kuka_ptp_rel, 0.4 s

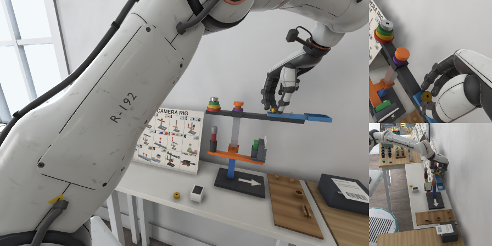R joints 19 32 58 8 93 -99, 727 -84 356, -2 3 -100, 66 75 1, 23, tips 21 44 177, 38 88 178, 7 88 178, -14 59 88, -31 57 79. Torso joints 472. Camera 74 -211 481, 72 62 -31, 65 -76 1

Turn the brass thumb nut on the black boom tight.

GRIP(0.0)
SET_thumb({thumb_x 3.9, thumb_y 17.7, thumb_z -2.9})
SET_index({index_x -5.7, index_y -11.0, index_z -1.8})
SET_middle({middle_x 2.7, middle_y -10.3, middle_z -2.2})
